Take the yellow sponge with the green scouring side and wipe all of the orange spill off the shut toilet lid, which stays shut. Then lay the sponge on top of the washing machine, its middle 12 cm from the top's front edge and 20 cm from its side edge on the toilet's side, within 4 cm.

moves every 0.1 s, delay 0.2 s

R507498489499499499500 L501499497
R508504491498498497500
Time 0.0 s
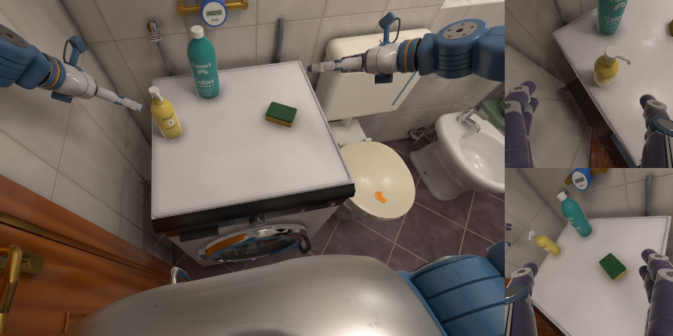C560 R546595375430551550571539559126t500425646i512574647m488574647e620533274 L415606362516584552591507459126t500575645i512426647m488426647e417506263

R505510493499497497500
R501521498500496497500
R498534504501493495500 L499499499
R495543509503491494500
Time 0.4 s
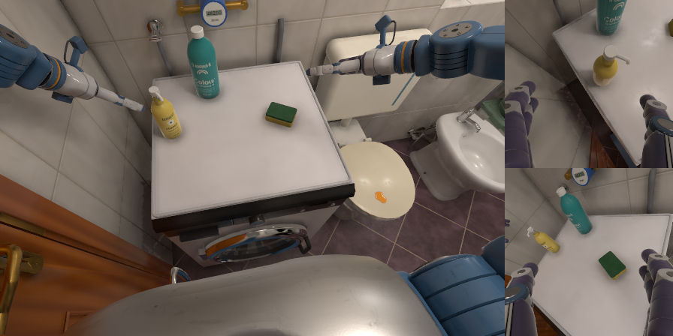C560 R545601377430554546569537562126t500425646i512574647m488574647e614529279 L415606361516584552591507460126t500575645i512426647m488426647e417506263

R491545512505491494500
R488547514507490493500
R488546514509489493500
R488542514510488493500
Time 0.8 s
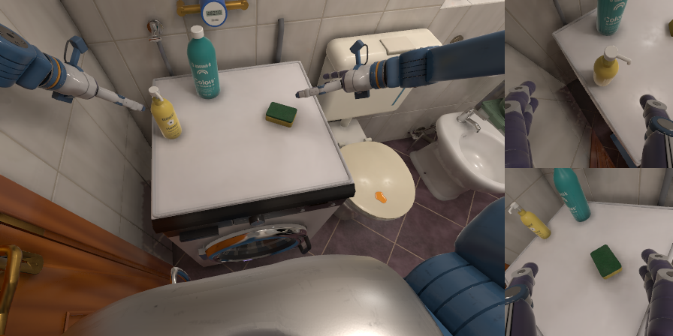C560 R541622383429558539562527574126t500425646i512574647m488574647e597529299 L415606362516584552591507460126t500575645i512426647m488426647e417506263

R489539513511487493500
R490535512510487493500
R491530512509487494500
R493524509507489495500
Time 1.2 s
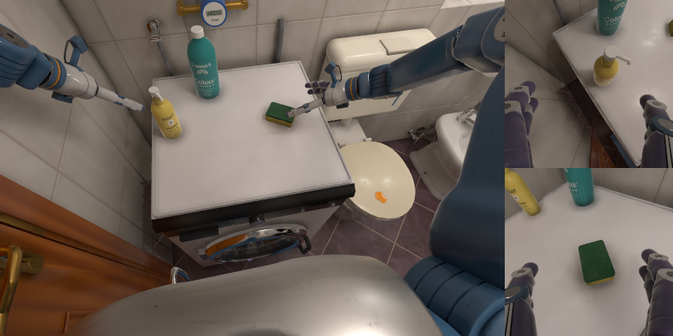C560 R535640389428561533548509587126t500425646i512574647m488574647e581541313 L415606362516584552591507460126t500575645i512426647m488426647e417506263

R496515504505494497500
R499507501503497498500
hold
hold
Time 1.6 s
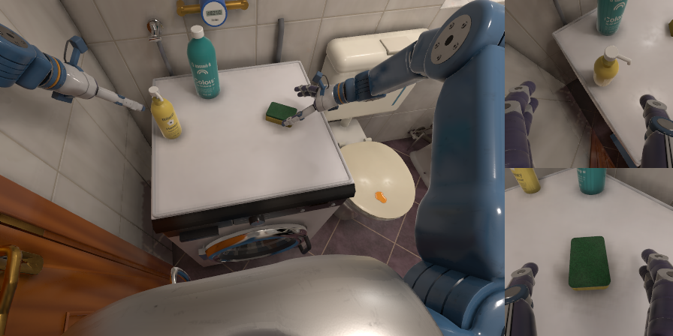C560 R533648393427562529537500593126t500425646i512574647m488574647e575549318 L415606362516584551591507460126t500575645i512426647m488426647e417506263

hold
hold
hold
hold
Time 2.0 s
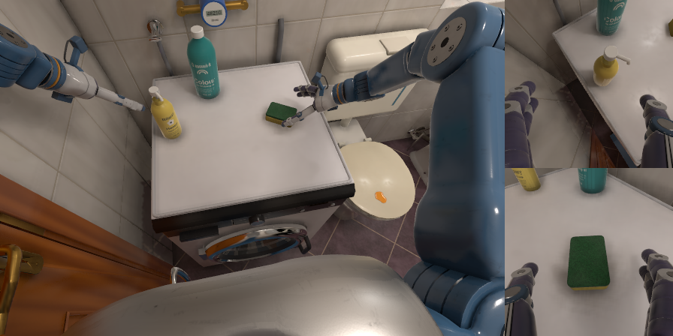C560 R532648393427562529537500593126t500425646i512574647m488574647e575549318 L415606362516584551591507460126t500575645i512426647m488426647e417506263

R502497497
hold
hold
R501500498t500501500i500499500m500499500
